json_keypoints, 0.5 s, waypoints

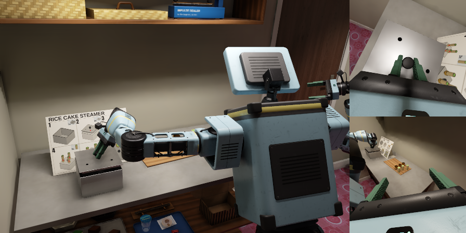R 277 -347 1236, 59 77 -25, 80 -50 34, 110. L 361 723 953, -18 54 -82, 95 31 0, 27. Base. Camera -856 716 1642, 88 -27 -38, -28 -96 4
{"right": {"points": [206.5, -438.7, 1266.2, 225.5, -314.1, 1213.9, 328.9, -379.0, 1258.6]}, "left": {"points": [382.6, 657.7, 1051.9, 383.8, 730.5, 953.6, 339.0, 715.7, 953.4]}, "base": [0.0, 0.0, 0.000]}

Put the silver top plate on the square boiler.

{"right": {"points": [206.9, -439.2, 1266.0, 225.9, -314.6, 1213.7, 329.3, -379.5, 1258.4]}, "left": {"points": [377.9, 659.5, 1031.0, 365.7, 728.1, 932.8, 346.8, 721.8, 932.8]}, "base": [0.0, 0.2, 0.000]}
